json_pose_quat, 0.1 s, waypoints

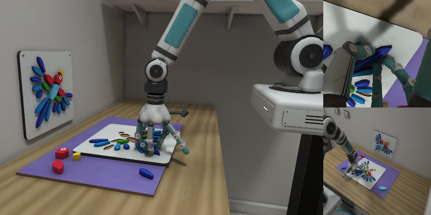R 486 80 40, 0 0 -100, 61 79 0, 24, tips 0 -20 147, 112 -36 129, 12 16 147, -12 16 147, -113 -36 129. Base. Camera 335 817 350, 17 -96 -23, -98 -18 5
{"arm": {"position": [0.486, 0.080, 0.040], "rotation": [0.000, -0.323, -0.946, 0.001], "gripper": 0.024, "thumb": [0.000, -0.020, 0.147], "index": [0.112, -0.036, 0.129], "middle": [0.012, 0.016, 0.147], "ring": [-0.012, 0.016, 0.147], "little": [-0.113, -0.036, 0.129]}, "base": [0.000, 0.000, 0.000]}

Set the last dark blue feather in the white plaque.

{"arm": {"position": [0.484, 0.094, 0.050], "rotation": [0.001, -0.348, -0.938, 0.001], "gripper": 0.027, "thumb": [0.000, -0.022, 0.147], "index": [0.113, -0.036, 0.129], "middle": [0.013, 0.017, 0.147], "ring": [-0.013, 0.018, 0.147], "little": [-0.112, -0.036, 0.130]}}
